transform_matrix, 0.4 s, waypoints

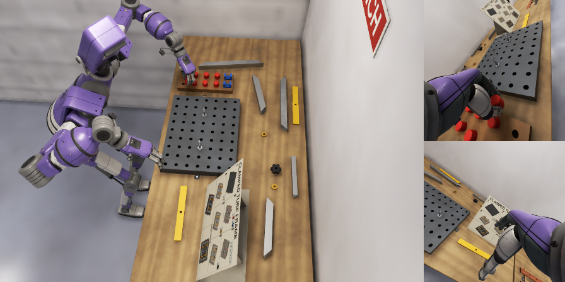R 346 -381 367, 0 0 -100, 100 0 0, 96, tips 15 -12 123, 21 106 124, 4 106 125, -13 107 122. L 395 273 104, -1 0 -100, -70 71 1, 21, tips 15 -28 124, 25 -64 126, 6 -64 125, -10 -42 56. Base. Camera 683 -1081 1529, -7 56 -82, 100 9 -2
right matrix: -0.001 1.000 -0.003 0.346 1.000 0.001 -0.001 -0.381 -0.001 -0.003 -1.000 0.367; gripper: 0.096; thumb: 0.015 -0.012 0.123; index: 0.021 0.106 0.124; middle: 0.004 0.106 0.125; ring: -0.013 0.107 0.122
left matrix: -0.714 -0.700 -0.005 0.395 -0.700 0.714 0.004 0.273 0.001 0.006 -1.000 0.104; gripper: 0.021; thumb: 0.015 -0.028 0.124; index: 0.025 -0.064 0.126; middle: 0.006 -0.064 0.125; ring: -0.010 -0.042 0.056
base: 0.000 0.000 0.000

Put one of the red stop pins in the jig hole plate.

right matrix: 0.000 1.000 0.000 0.346 1.000 0.000 0.000 -0.381 0.000 0.000 -1.000 0.367
left matrix: -0.719 -0.696 -0.002 0.444 -0.696 0.718 0.003 0.207 0.000 0.004 -1.000 0.102; gripper: 0.007; thumb: 0.017 -0.046 0.119; index: 0.023 -0.053 0.123; middle: 0.006 -0.056 0.121; ring: -0.010 -0.043 0.055
